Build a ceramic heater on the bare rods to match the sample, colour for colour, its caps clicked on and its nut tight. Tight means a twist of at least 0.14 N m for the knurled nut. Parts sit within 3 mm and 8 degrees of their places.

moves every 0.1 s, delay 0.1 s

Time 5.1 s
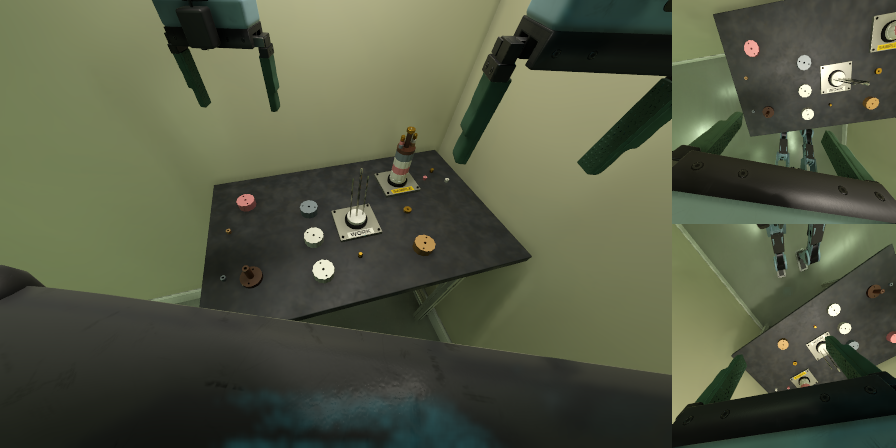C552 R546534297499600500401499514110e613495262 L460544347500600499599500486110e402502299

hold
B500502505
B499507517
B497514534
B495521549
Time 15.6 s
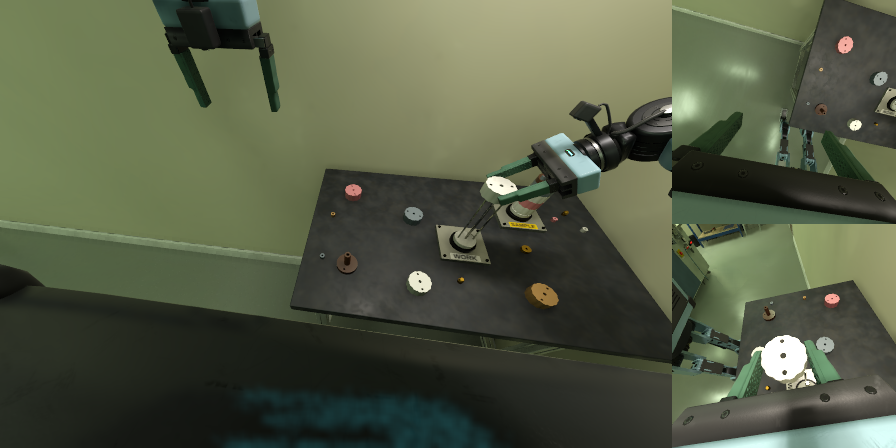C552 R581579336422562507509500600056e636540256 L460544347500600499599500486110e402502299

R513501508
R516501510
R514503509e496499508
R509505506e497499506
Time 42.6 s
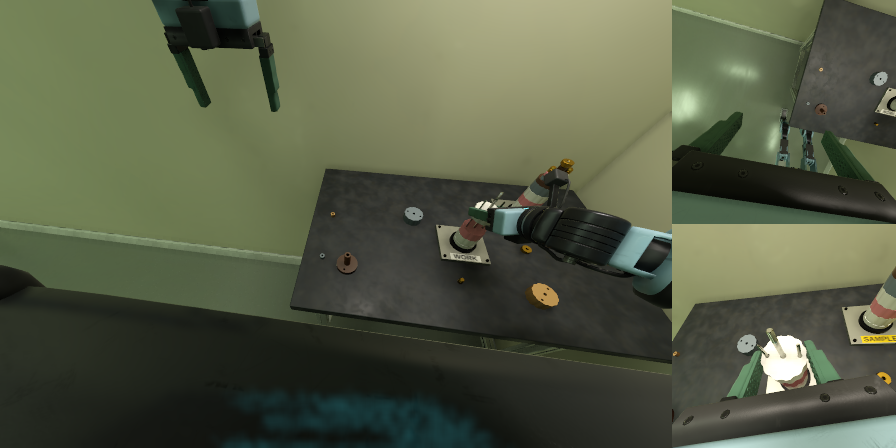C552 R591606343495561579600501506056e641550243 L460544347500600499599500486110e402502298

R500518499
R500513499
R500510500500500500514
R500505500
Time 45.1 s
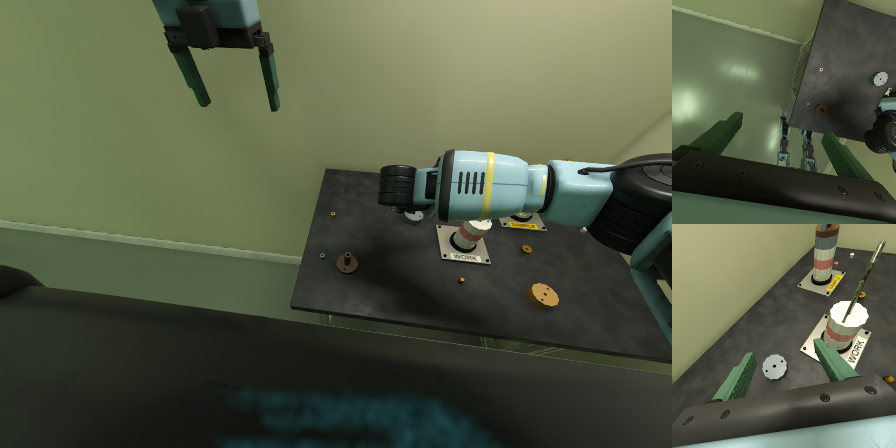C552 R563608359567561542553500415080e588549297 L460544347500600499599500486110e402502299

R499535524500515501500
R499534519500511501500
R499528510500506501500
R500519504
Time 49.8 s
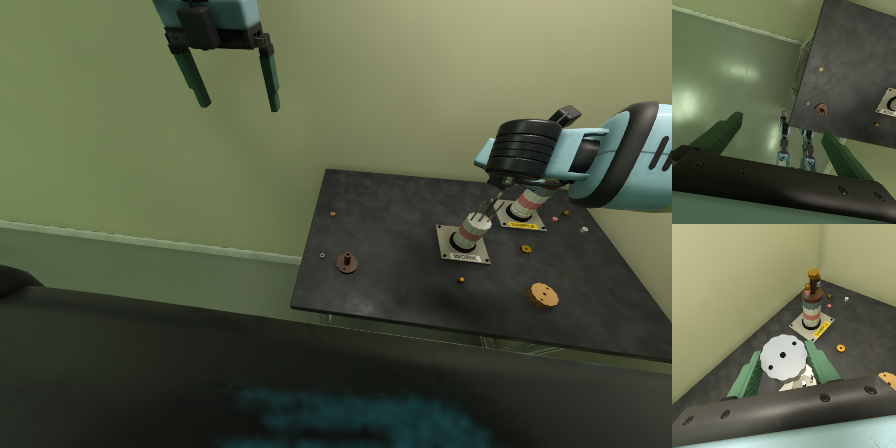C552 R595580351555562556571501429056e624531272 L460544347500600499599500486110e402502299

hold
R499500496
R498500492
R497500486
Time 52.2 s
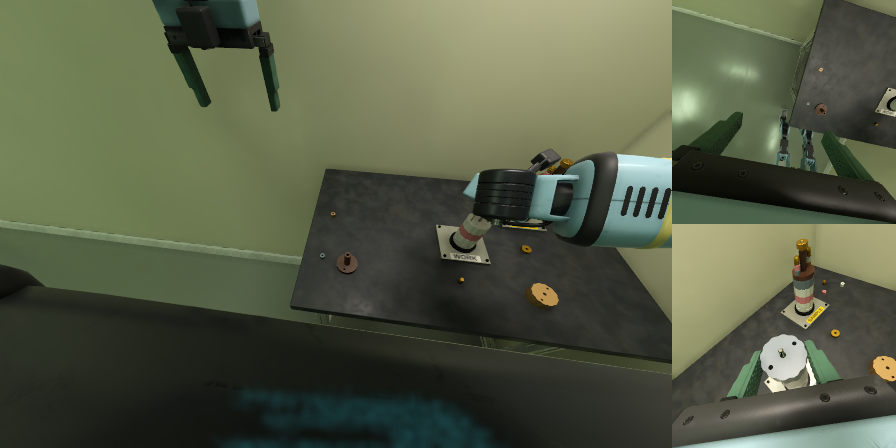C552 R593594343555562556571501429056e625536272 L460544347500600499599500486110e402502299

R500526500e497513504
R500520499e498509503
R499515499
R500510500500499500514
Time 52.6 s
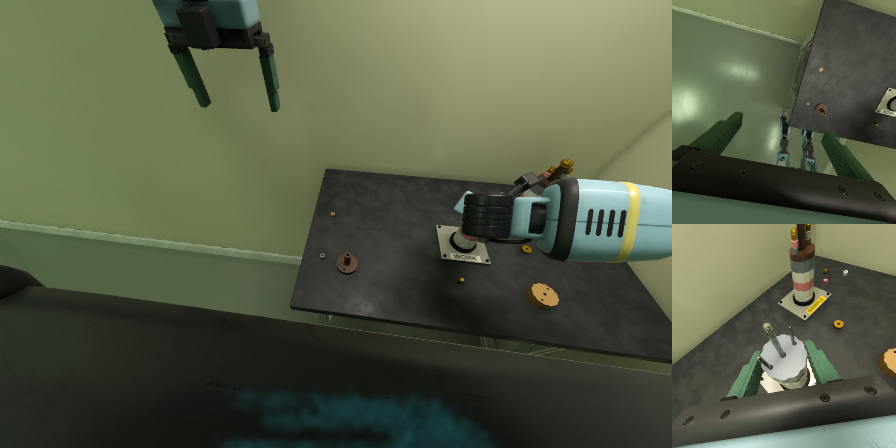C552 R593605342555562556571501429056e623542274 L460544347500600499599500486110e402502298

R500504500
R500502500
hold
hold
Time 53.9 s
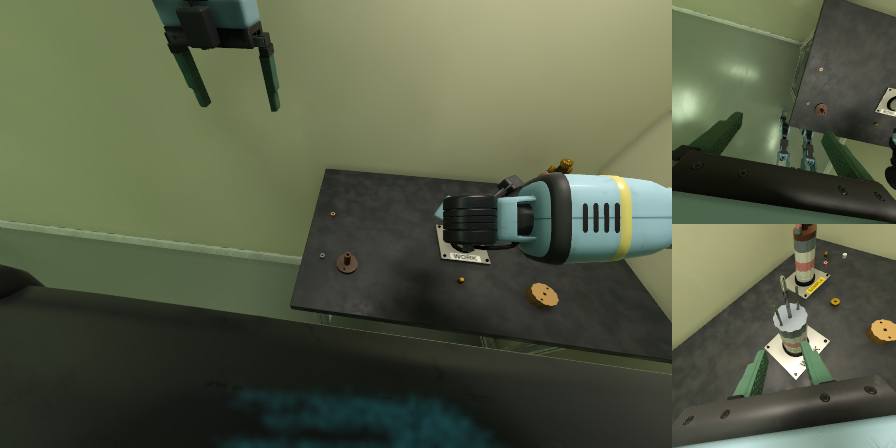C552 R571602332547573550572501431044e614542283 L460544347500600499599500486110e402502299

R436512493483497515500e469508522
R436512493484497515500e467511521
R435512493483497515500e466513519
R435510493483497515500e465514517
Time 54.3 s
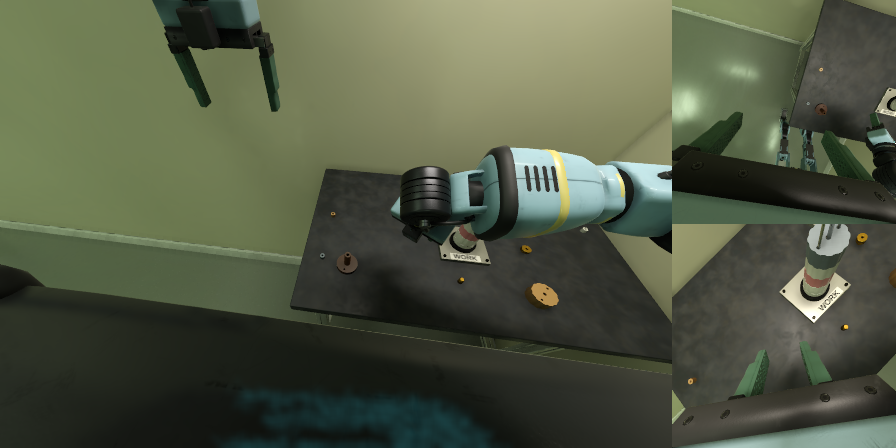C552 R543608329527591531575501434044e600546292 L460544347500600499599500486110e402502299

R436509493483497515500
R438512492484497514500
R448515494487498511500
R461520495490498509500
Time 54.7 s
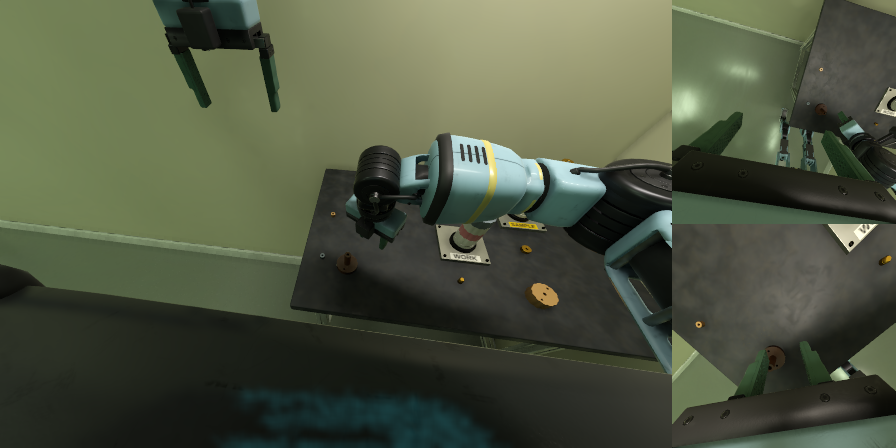C552 R516612326506600508578500437044e584554298 L460544347500600499599500486110e402502299

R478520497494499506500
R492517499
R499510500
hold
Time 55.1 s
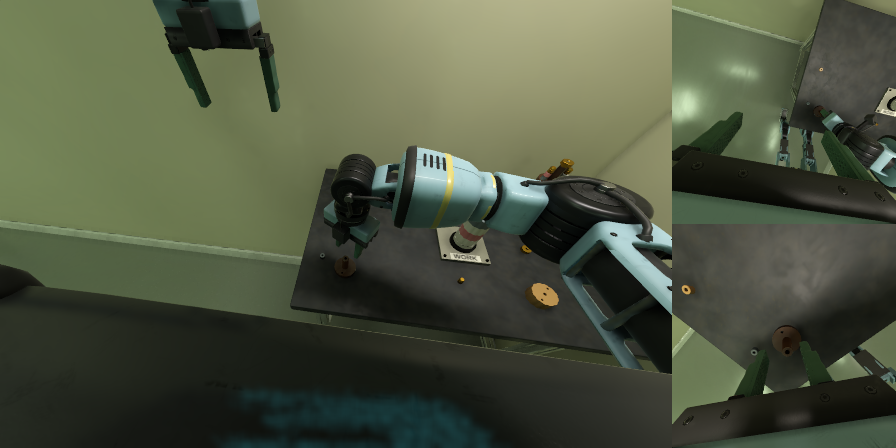C552 R507620325499600500578501438044e580559298 L460544347500600499599500486110e402502299

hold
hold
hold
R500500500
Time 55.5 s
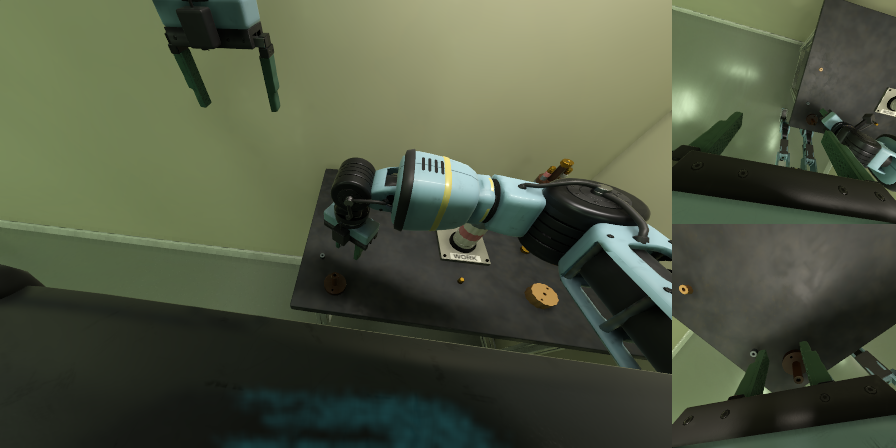C552 R507620325499600500578501438044e580559298 L460544347500600499599500486110e402502299

hold
R498499498
R496497494
R492494486
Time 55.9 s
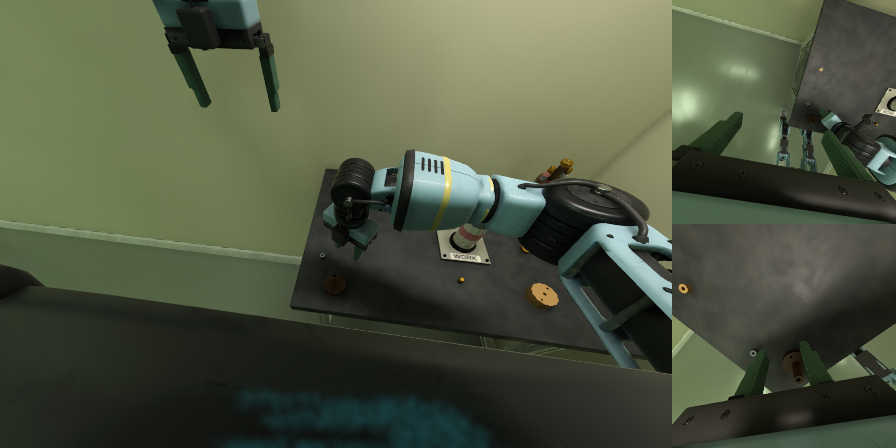C552 R507620324499600500578501438044e580559298 L460544347500600499599500486110e402502299

R487490476
R484492472
R484498473499500500500
R489506480
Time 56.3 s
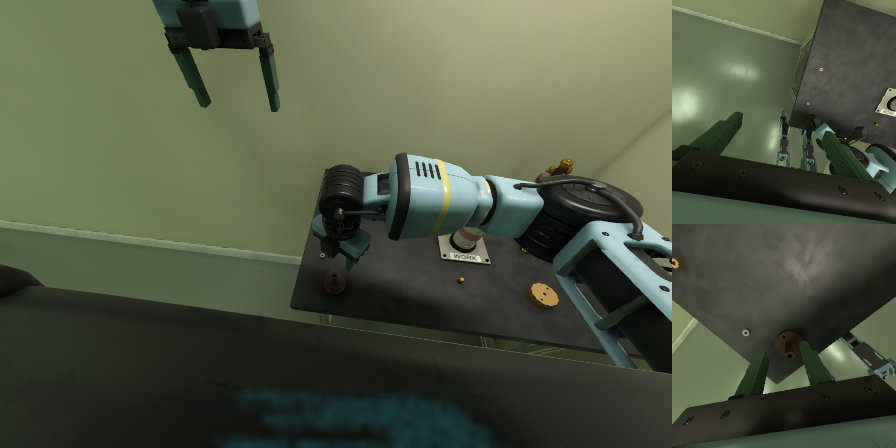C552 R500617313499600500578501438044e577559299 L460544347500600499599500486110e402502299

R495510490
R498509497
hold
hold
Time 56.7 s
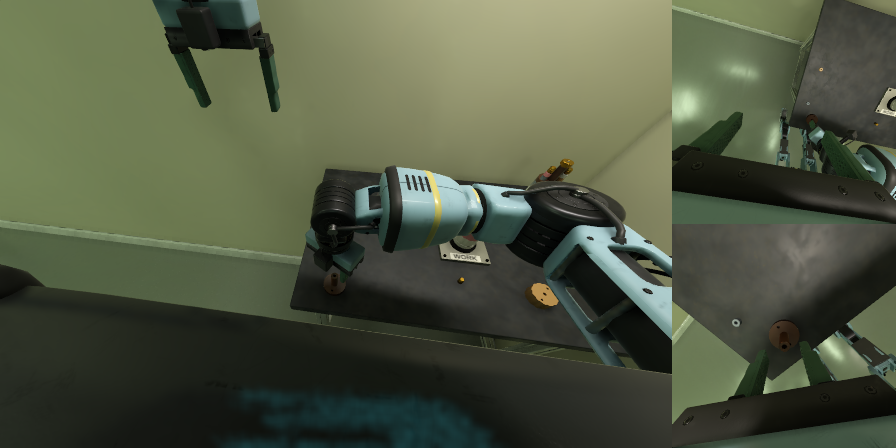C552 R499620310499600500578500438044e575561299 L460544347500600499599500486110e402502299

hold
R500507500
R500514500
R500519499
R500521499
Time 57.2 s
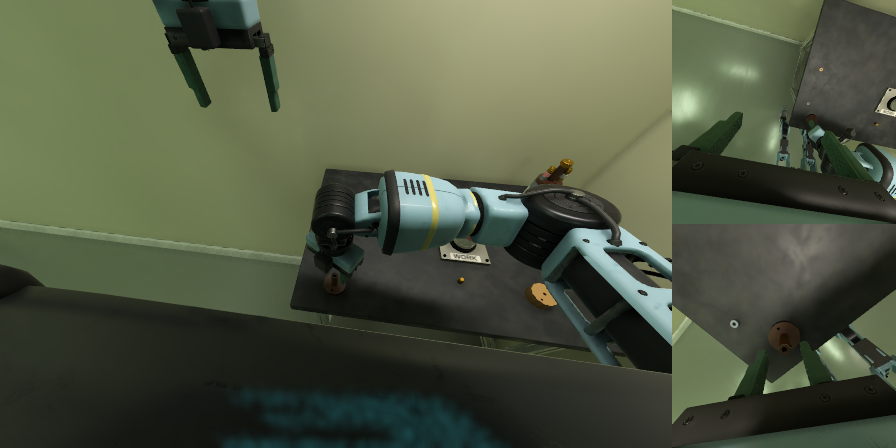C552 R499624310499600500578500438044e575564298 L460544347500600499599500486110e402502299

R500518500
R500514500
R500507500e499500501
hold
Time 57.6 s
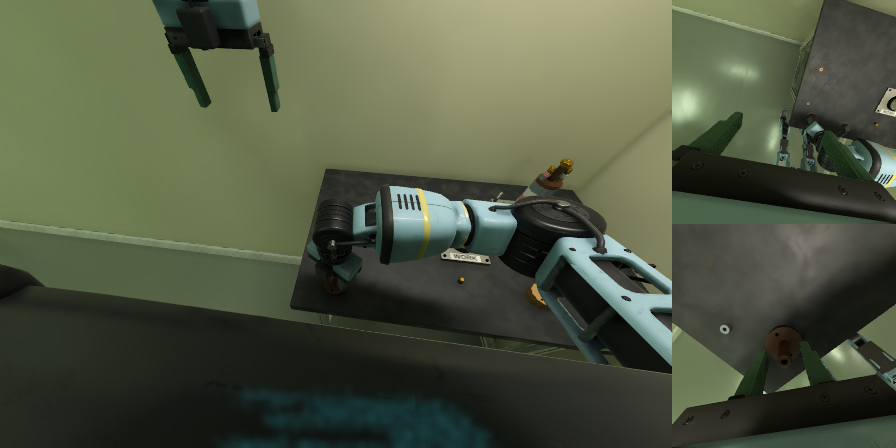C552 R499631310499600500578500438044e575567297 L460544347500600499599500486110e402502299

R500500500
R500500500500499500460
R500500500500499500460
R500501500500500500462
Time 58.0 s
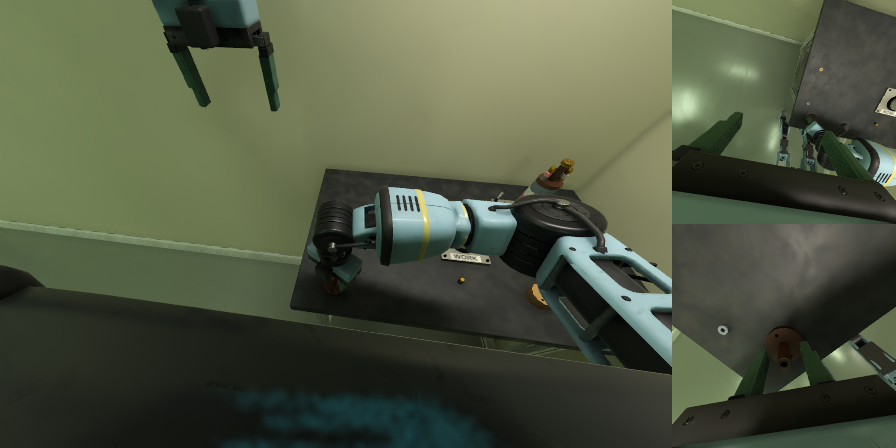C552 R499631310499600500579500438031e575566297 L460544347500600499599500486110e402502298

hold
hold
hold
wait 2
R501494501
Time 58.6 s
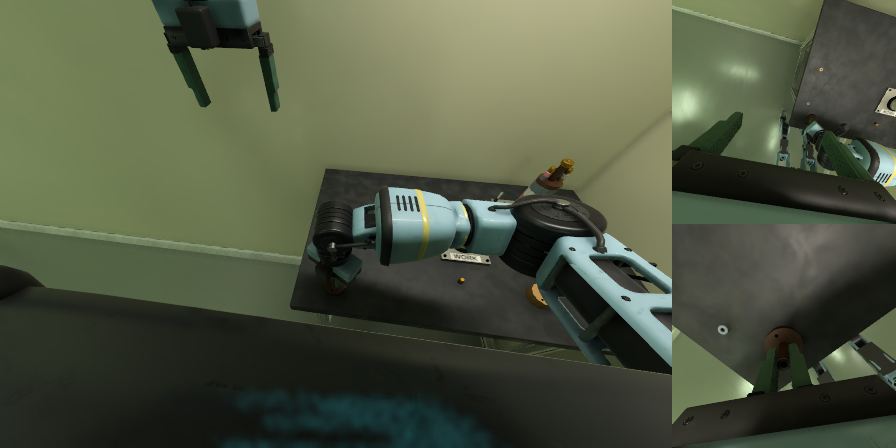C552 R499631310499600500579501438015e575566297 L460544347500600499599500486110e402502298

R502487501500501500500
R508477503500504500500
R516469506500508500500
R529468511500514500500
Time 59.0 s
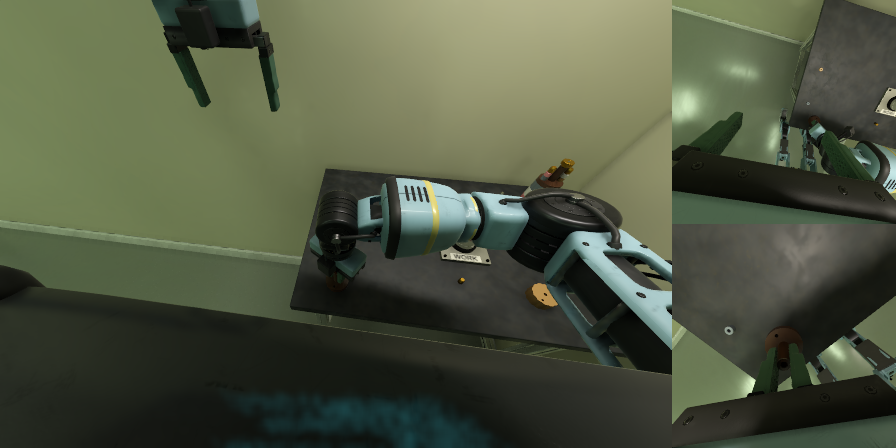C552 R502622311499600500575501433015e579561298 L460544347500600499599500486110e402502298

R540471514500518500500
R545473516500521500500
R547473517499522499500
R547473518499522499500
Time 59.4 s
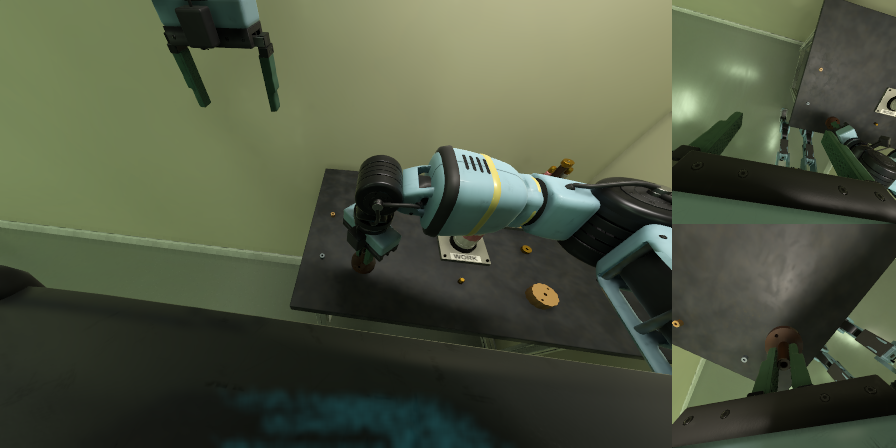C552 R518611317499600500555501416015e591557295 L460544347500600499599500486110e402502298

R547473518500522500500
R547473517500522500500
R546474517500522500500
R546474518500522499500e525483484
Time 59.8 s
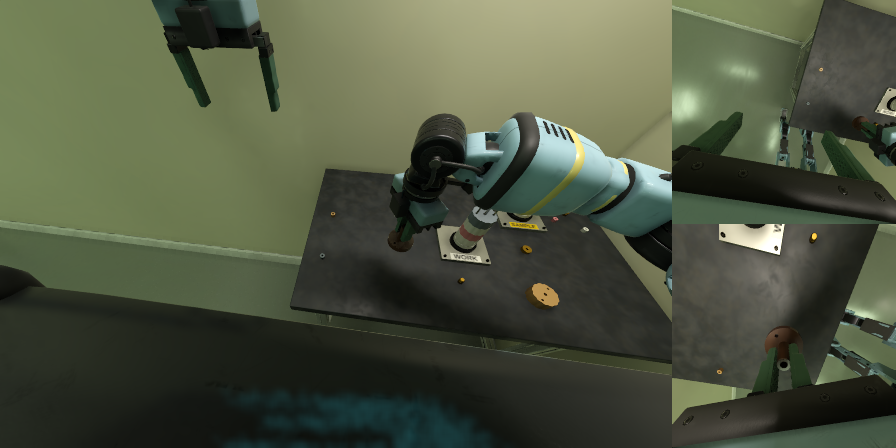C552 R542598326499600500520500402015e609549287 L460544347500600499599500486110e402502298

R547474517500522499500e522483484
R547473517500522500500e520485484
R547473518500522500500
R546474517500522500500
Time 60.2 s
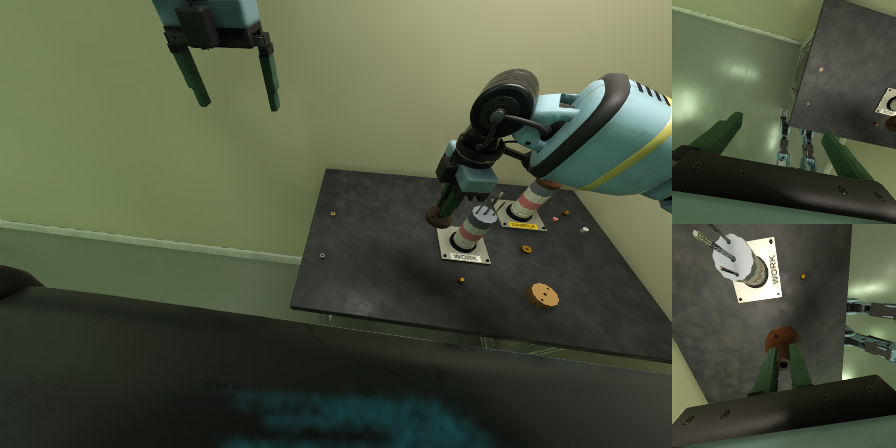C552 R563587333499600500486500401015e618543280 L460544347500600499599500486110e402502299

R543475516500521500500
R537479514500518499500
R530482512500514499500
R521488508500509499500
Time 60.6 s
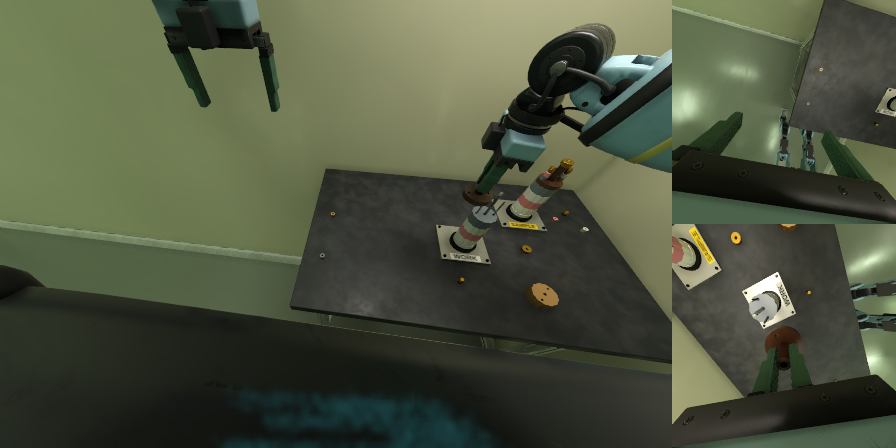C552 R579577339499600500460500408015e621538276 L460544347500600499599500486110e402502299

R512493505500506500500
R505497502
hold
hold
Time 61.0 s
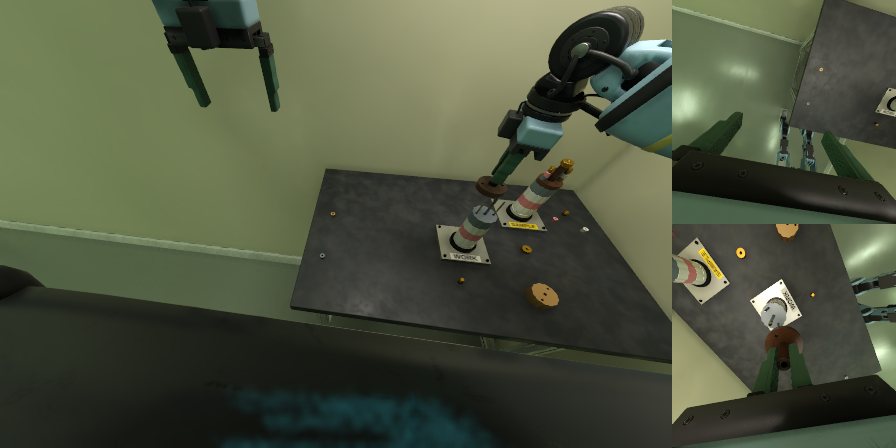C552 R582575341499600500455499411015e621538276 L460544347500600499599500486110e402502298

R504500500
R508500500500501500500
R514500500
R519501500501501500500
R516503500501501500500
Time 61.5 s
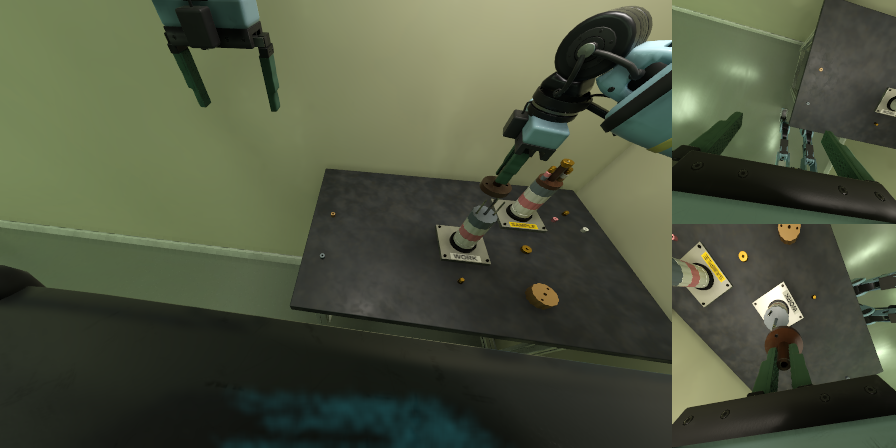C552 R587575341499600500454500411015e624538274 L460544347500600499599500486110e402502298

R510505500500501500500
R505507500
R503507500
R501507500
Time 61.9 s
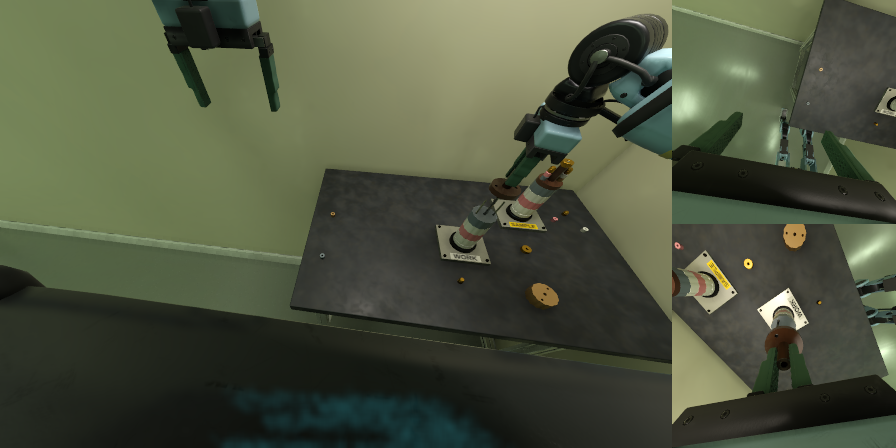C552 R591578341499600500453500412015e625539272 L460544347500600499599500486110e402502298

R500507500
R500508500
R500508500
R500507500
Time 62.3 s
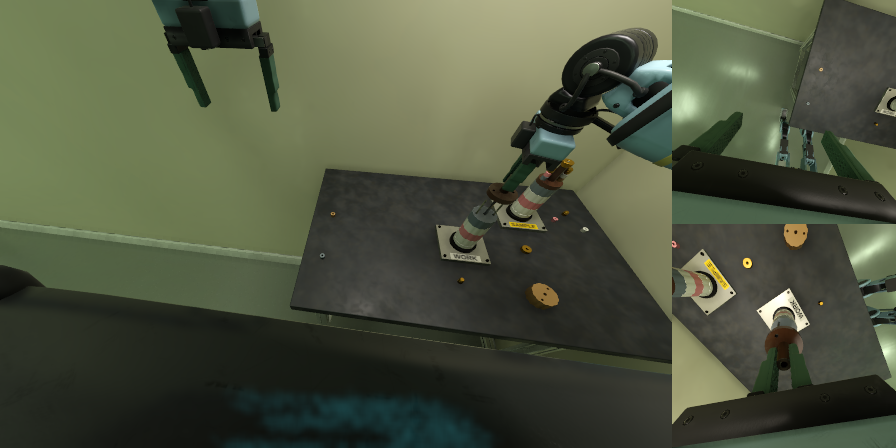C552 R591581341499600501453500412015e625540272 L460544347500600499599500486110e402502299

R500506500
hold
R500504500
hold
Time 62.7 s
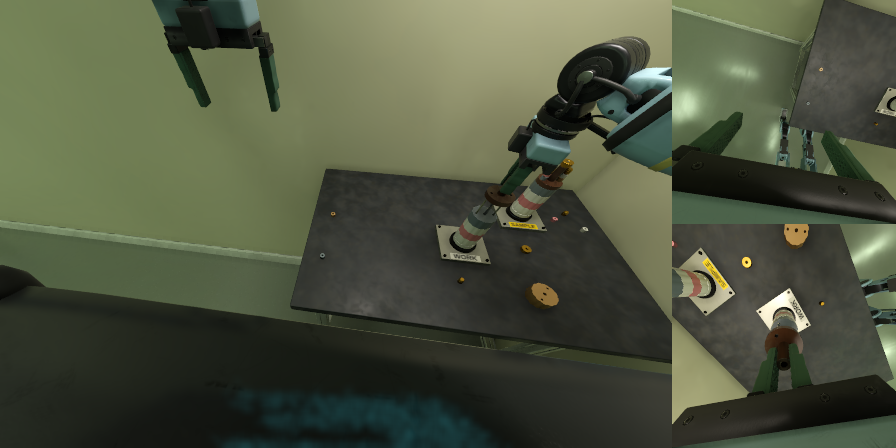C552 R591583341499600501453500412015e625541272 L460544347500600499599500486110e402502299

hold
R500501501
R501498501
R502497502
R503497502
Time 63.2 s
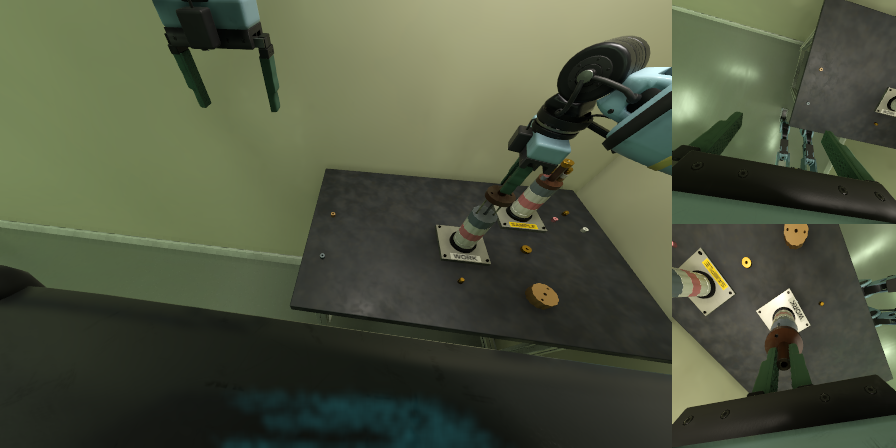C552 R591582341499600500454499411015e625541272 L460544347500600499599500486110e402502298

R503498502
R503498502501501499500
hold
hold
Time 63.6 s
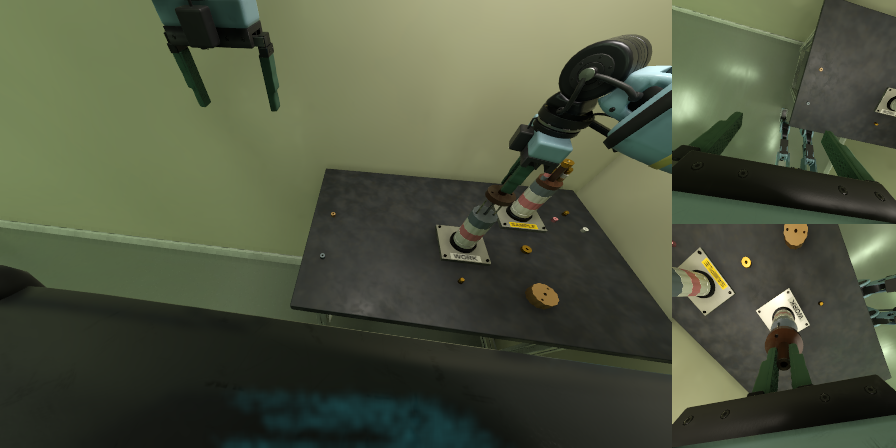C552 R591582341498600500453499412015e625541272 L460544347500600499599500486110e402502299

R501499501
R499499499
R498500499
R499502500
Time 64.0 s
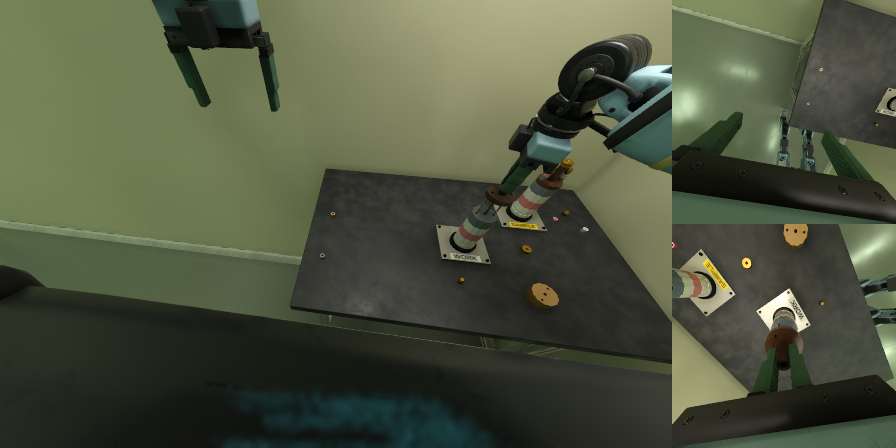C552 R591582341499600501453500412015e625541272 L460544347500600499599500486110e402502298

R499504500
R499504500
hold
R500501500
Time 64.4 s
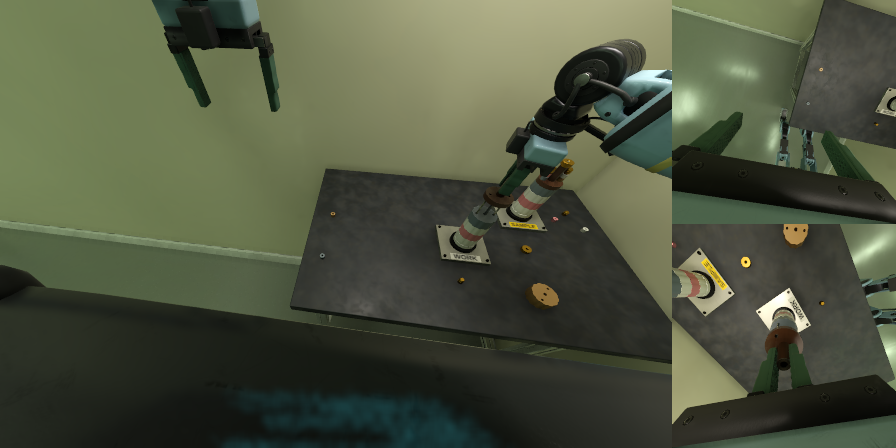C552 R591583341499600501453500412015e625542272 L460544347500600499599500486110e402502298

hold
hold
R500502500
R500504500
R500506499
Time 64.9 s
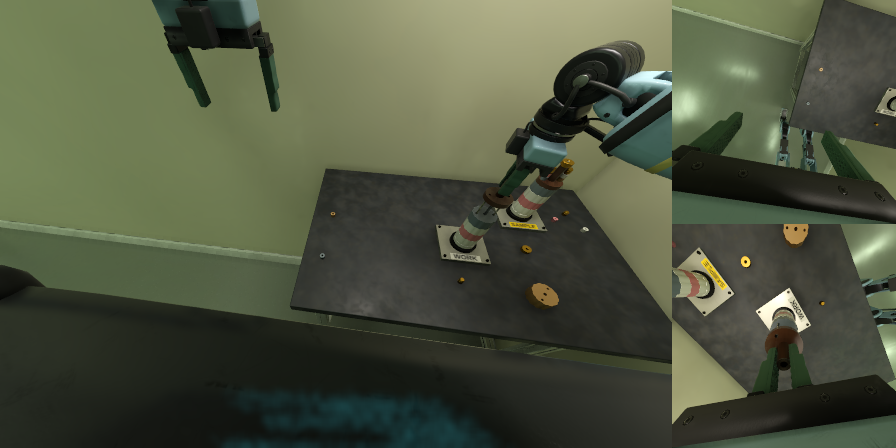C552 R591584341499600501453500412015e625542272 L460544347500600499599500486110e402502299

R500505499
R500503500
hold
hold
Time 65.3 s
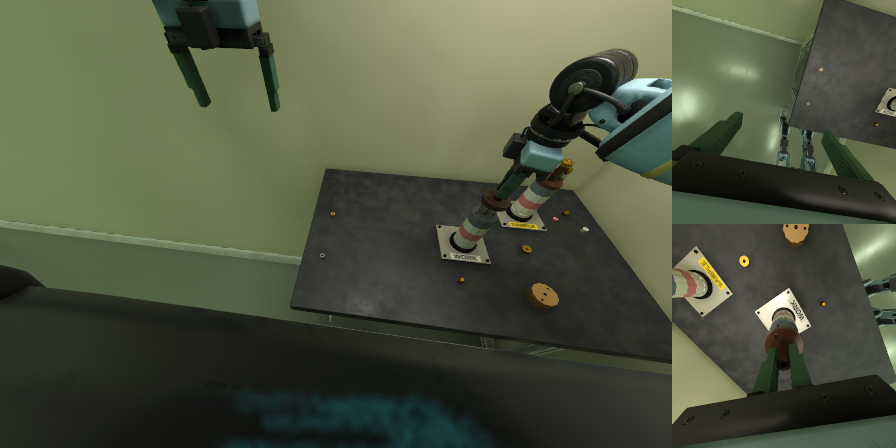C552 R591586341499600501453500412015e625543272 L460544347500600499599500486110e402502299

hold
R500503500
R500507500
R500511500
R500513500
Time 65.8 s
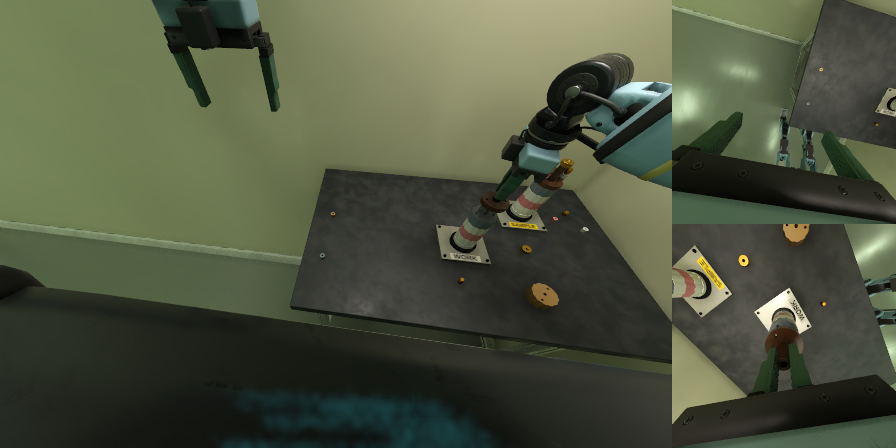C552 R591588341499600501453500412015e625543272 L460544347500600499599500486110e402502299

R500515500
R500515500
R500512500
R500509499500500500515
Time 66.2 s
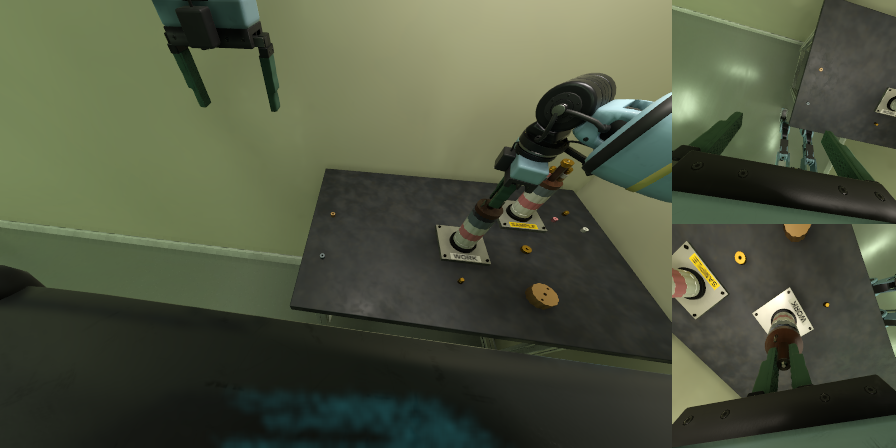C552 R591594341499600501453500412015e626546272 L460544347500600499599500486110e402502298

R500505500
hold
hold
hold
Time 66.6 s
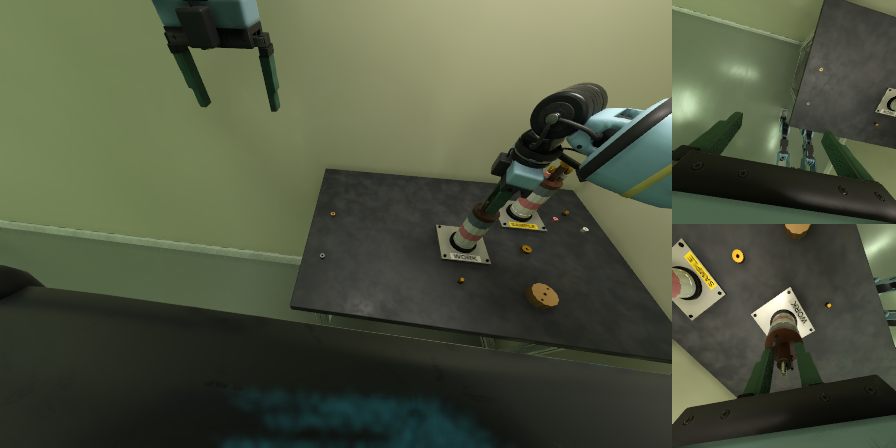C552 R591596341499600501453500412030e626547271 L460544347500600499599500486110e402502298

hold
R500494500
R500486500e500490500
R500474500
R499468499500500500508
